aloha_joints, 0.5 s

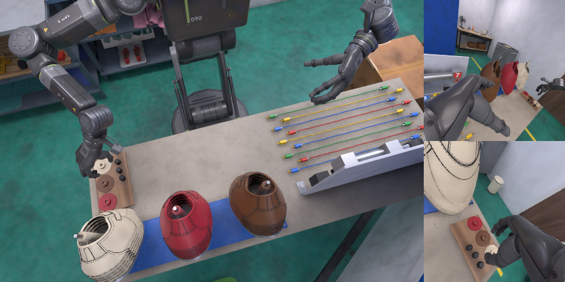R joints 31 78 -45 113 41 -83 96, 395 -469 149, -2 6 -100, 51 -86 -6, 48, tips 15 16 124, 23 79 126, 6 79 125, -10 40 66, -22 39 60. L joints 32 81 -26 116 130 -45 17, 391 216 379, -19 -83 -53, -96 26 -7, 96, tips 16 12 123, 21 -102 125, 3 -106 126, -13 -107 122, -27 -102 104. Torso joints 340. Base. Camera 745 -155 993, -37 8 -92, 26 97 -2
[0.563, 1.408, -0.450, 2.023, 2.274, -0.777, 0.300, 1.00, 0.016, 0.012, 0.123, 0.021, -0.102, 0.125, 0.003, -0.106, 0.126, -0.013, -0.107, 0.122, -0.027, -0.102, 0.104, 0.548, 1.358, -0.778, 1.980, 0.717, -1.455, 1.669, 0.50, 0.015, 0.016, 0.124, 0.023, 0.079, 0.126, 0.006, 0.079, 0.125, -0.010, 0.040, 0.066, -0.022, 0.039, 0.060, 0.340, 0.000, 0.000, 0.000]

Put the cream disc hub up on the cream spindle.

[0.563, 1.408, -0.451, 2.023, 2.273, -0.778, 0.300, 1.00, 0.015, 0.012, 0.123, 0.021, -0.105, 0.125, 0.003, -0.106, 0.126, -0.013, -0.106, 0.122, -0.028, -0.104, 0.102, 0.322, 1.444, -0.875, 1.943, 0.563, -1.305, 1.992, 0.40, 0.015, 0.019, 0.124, 0.023, 0.074, 0.126, 0.006, 0.074, 0.125, -0.010, 0.041, 0.066, -0.021, 0.039, 0.060, 0.340, 0.000, 0.000, 0.000]
